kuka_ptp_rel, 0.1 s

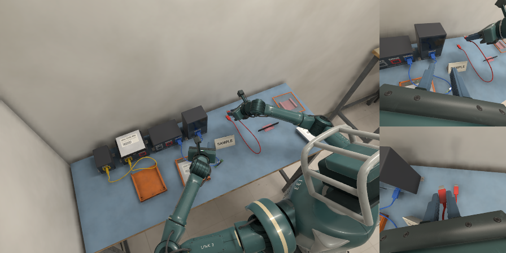R joints 66 13 -63 78 -141 72 37, 634 2 132, 59 23 -77, 35 -94 -1, 16. L joints 54 81 -51 130 -113 43 25, 473 239 223, 71 -42 -57, -51 -86 1, 34. Torso joints 417. Base. Camera -18 480 1196, 52 -19 -83, -40 -92 -4

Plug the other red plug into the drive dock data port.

R: PTP_REL {A1 1.06, A2 2.24, A3 1.30, A4 3.79, A5 2.81, A6 2.11, A7 -1.43}
R: GRIP(0.0)
L: PTP_REL {A1 -0.04, A2 -1.44, A3 -0.14, A4 -0.08, A5 -1.86, A6 1.03, A7 1.77}
